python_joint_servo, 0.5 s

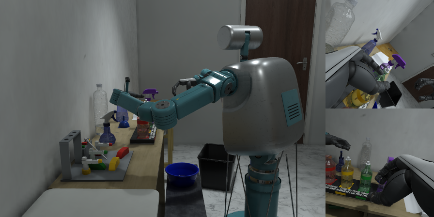R joints 66 26 -46 118 54 -60 47, 515 42 950, -4 64 -77, 82 47 34, 32, tips 15 24 124, 21 70 125, 4 71 125. L joints 33 70 -9 91 139 -58 24, 538 328 976, -9 -99 -14, -98 6 19, 10, tips 15 -30 125, 15 -66 125, 6 -43 74. Torso joints 169. Base. Camera -570 1292 1225, 68 -70 -21, -72 -70 -2
right.servo_j([1.159, 0.448, -0.797, 2.063, 0.948, -1.051, 0.815])
right.gripper.move(0.032)
right.move_thumb(0.015, 0.024, 0.124)
right.move_index(0.021, 0.070, 0.125)
right.move_middle(0.004, 0.071, 0.125)
left.servo_j([0.574, 1.223, -0.162, 1.591, 2.431, -1.008, 0.414])
left.gripper.move(0.010)
left.move_thumb(0.015, -0.030, 0.125)
left.move_index(0.015, -0.066, 0.125)
left.move_middle(0.006, -0.043, 0.074)
torso.move(0.169)
base.move(0.000, 0.000, 0.000)

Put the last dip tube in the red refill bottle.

right.servo_j([1.160, 0.448, -0.798, 2.061, 0.948, -1.052, 0.814])
right.move_thumb(0.015, 0.023, 0.124)
left.servo_j([0.971, 1.445, -0.339, 1.537, 1.958, -1.393, 0.983])
left.gripper.move(0.007)
left.move_thumb(0.015, -0.030, 0.124)
left.move_index(0.015, -0.063, 0.125)
